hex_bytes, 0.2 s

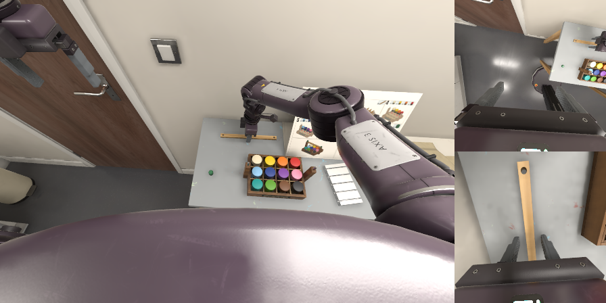R 101 711 459, -1 100 -1, -5 -1 -100, 44. L -332 256 300, 0 100 0, 100 0 0, 110. Base. Head 0 62. Camera 728, 0 89 47, 100 0 0

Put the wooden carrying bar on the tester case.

7FF8038108088067FE98F7FE8077FE800800800000800800800800800
